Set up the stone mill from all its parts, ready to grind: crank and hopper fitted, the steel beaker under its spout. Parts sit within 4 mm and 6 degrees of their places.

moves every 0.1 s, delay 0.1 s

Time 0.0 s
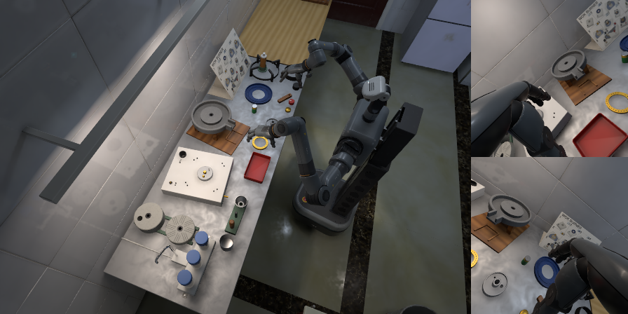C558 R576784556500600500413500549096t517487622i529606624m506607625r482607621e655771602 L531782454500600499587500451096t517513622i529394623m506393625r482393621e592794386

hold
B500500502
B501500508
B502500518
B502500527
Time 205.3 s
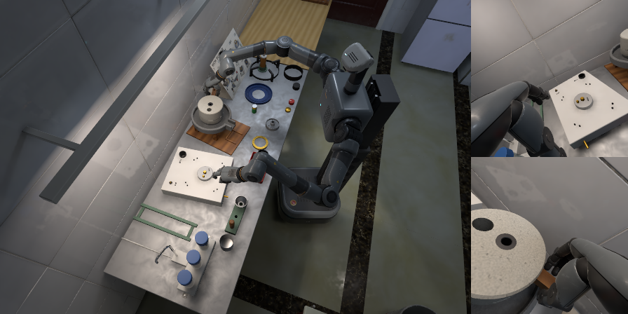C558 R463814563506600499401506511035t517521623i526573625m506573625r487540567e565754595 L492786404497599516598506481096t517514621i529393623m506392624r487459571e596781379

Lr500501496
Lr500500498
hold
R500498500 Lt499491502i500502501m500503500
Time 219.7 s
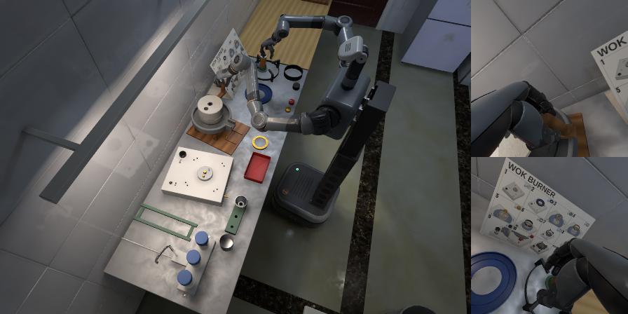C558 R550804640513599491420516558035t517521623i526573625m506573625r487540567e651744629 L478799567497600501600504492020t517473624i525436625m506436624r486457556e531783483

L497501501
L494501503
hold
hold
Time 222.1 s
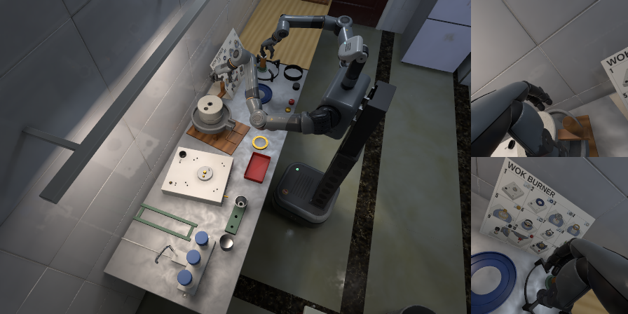C558 R550804640513599490420516558035t517521623i526573625m506573625r487540567e651744629 L477786558496600501599504490079t517501624i528406625m506406625r487460566e528780477

L500511439500504499500e500520444
L501514437500504499500
L502515438499505499500
L504516439499505499500
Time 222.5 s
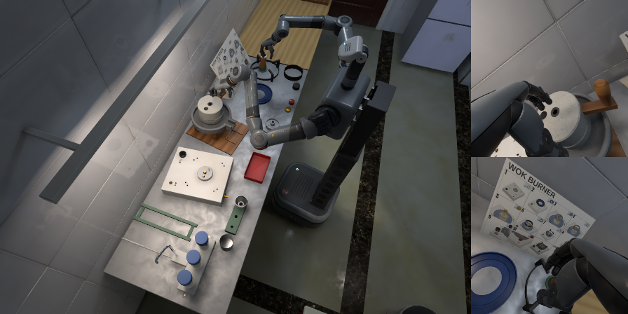C558 R549804640513599491420516558035t517521623i526573625m506573625r487540567e651744629 L478792531497600501599503483080t517502623i528405625m506405625r487460566e531789452

L504517439499504499500
L504518439499504500500
L505518438500505500500
L507518438500505499500
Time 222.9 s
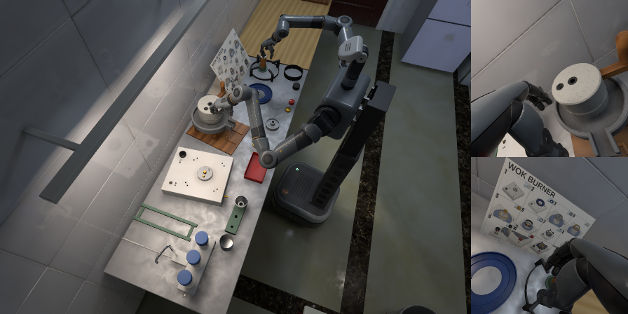C558 R550804640513599491420516558035t517521623i526573625m506573625r487540567e651744629 L480799504497600501597503476080t517502623i528405625m506405625r487460566e543795427

L507518439499505499500
L507519440499505499500
L508519441499505499500
L509519440499504500500
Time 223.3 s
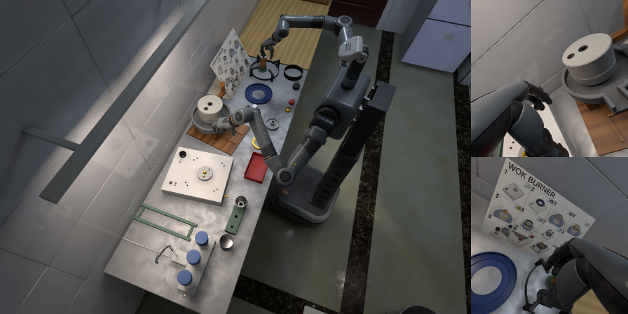C558 R550804640513599491420516558035t517521623i526573625m506573625r487540567e651744629 L484807478498600501595502468080t517502623i528405625m506405625r487460566e563798409

L510519440500504500500
L512519440500505499500
L512519441499506499500
L513519441499506499500
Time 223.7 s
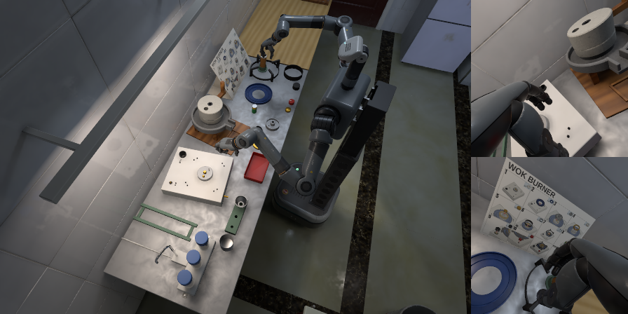C558 R550804640513599491420516558035t517521623i526573625m506573625r487540567e651744629 L489815452499600501592502460080t517502623i528405625m506405625r487460566e585801401

L514520441499505500500
L515520442499505500500
L516519443499506499500
L517519445499506499500
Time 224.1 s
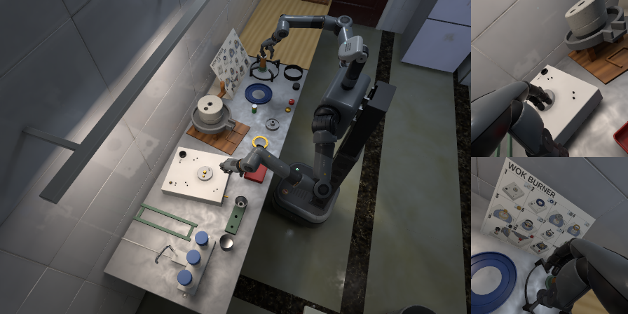C558 R550804640513599491420516558035t517521623i526573625m506573625r487540567e651744629 L496824427499600501588501452080t517502623i528405625m506405625r487460566e601802399

L518519448499506499500
L517517455500505500500
L515514465500504500500
L511512476499503499500
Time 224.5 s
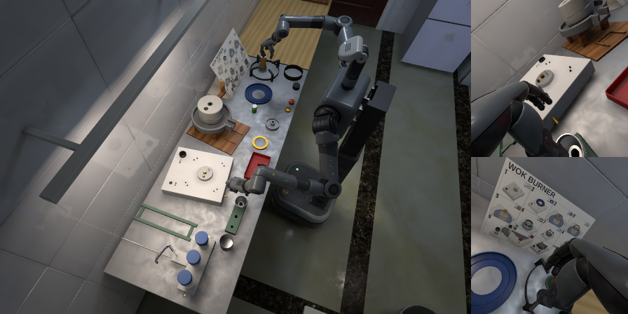C558 R550804640513599491420516558035t517521623i526573625m506573625r487540567e651744629 L503831407499600501584501446080t517502623i528405625m506405625r487460566e610801399

L508510485499502499500
L504506493
L501502498
hold
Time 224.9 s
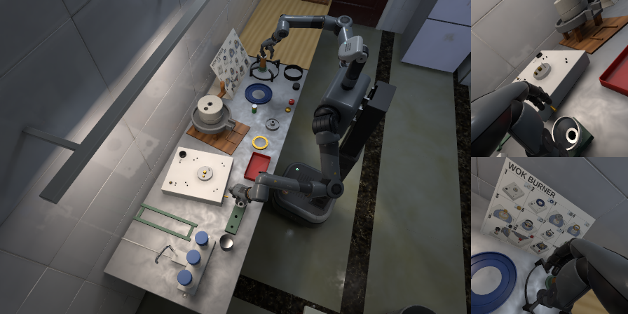C558 R550804640513599491420516558035t517521623i526573625m506573625r487540567e651744629 L506834403500600500583500444080t517502623i528405625m506405625r487460566e611801399

hold
L500506500
L499513500500501500500
L499520500
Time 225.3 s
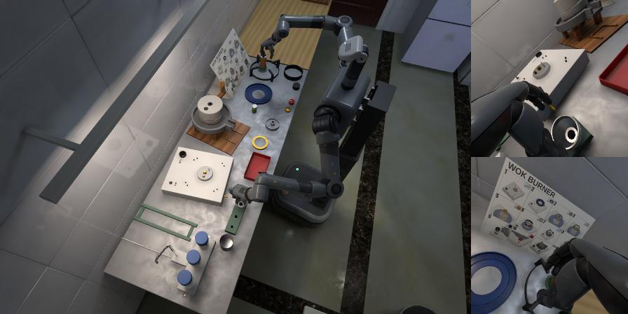C558 R550804640513599491420516558035t517521623i526573625m506573625r487540567e651744629 L506837403500600500582500443080t517502623i528405625m506405625r487460566e611801399

L499524501500501500500
L500523500
L500520500
L500516500499500500500
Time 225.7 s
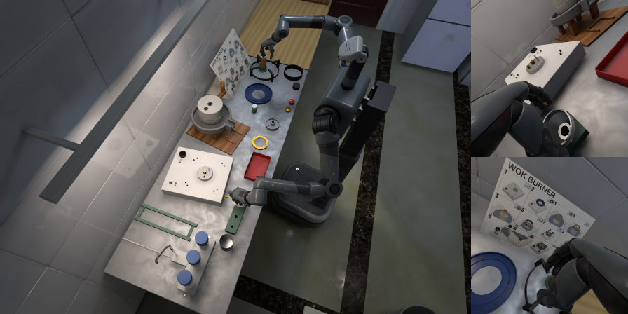C558 R550804640513599491420516558035t517521623i526573625m506573625r487540567e651744629 L505847403500600500582500443080t517502623i528405625m506405625r487460566e611804401

L500511500
L500505500
hold
hold
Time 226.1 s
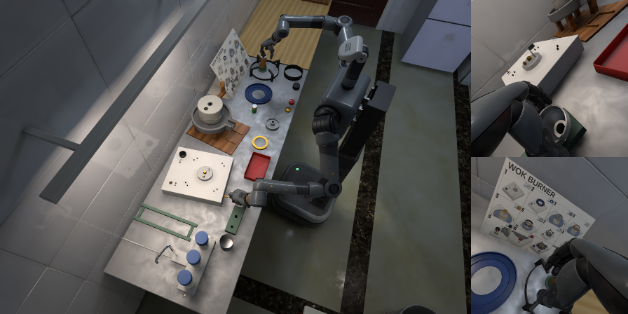C558 R550804640513599491420516558035t517521623i526573625m506573625r487540567e651744629 L505850403500600499582500443080t517502623i528405625m506405625r487460566e611805402

L501500500t500497500i500504500m500503500
Lt500491500i499509500m500508500
Lt500487500i499513500m500512500
Lt500488500i499513500m500512500
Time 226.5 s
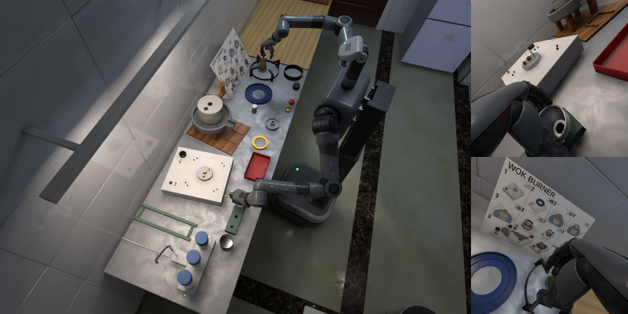C558 R550804640513599491420516558035t517521623i526573625m506573625r487540567e651744629 L505850403500600499582500443065t517494624i527414625m506412625r487460566e611805402

Lt500494500i499507500m500512500
Lt500496500i500501500m500500499
Lt501490500i500502500m500500499r500500497
L500500500t501485500i500503500m500501499
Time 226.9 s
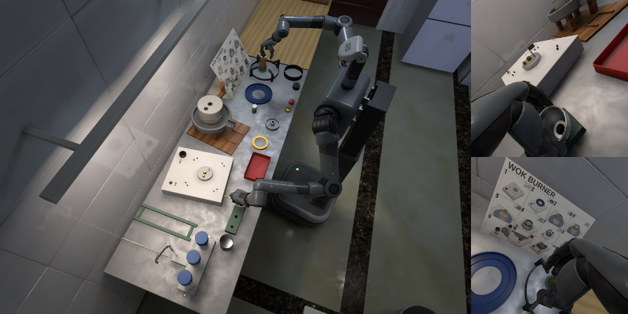C558 R550804640513599491420516558035t517521623i526573625m506573625r487540567e651744629 L505850403500600499582500443063t517494623i527415625m506415625r487460566e611805402

Lt501487500i500505500m500504499r500500497
Lt501487500i499508500m500506500r500500497
Lr500500497
hold
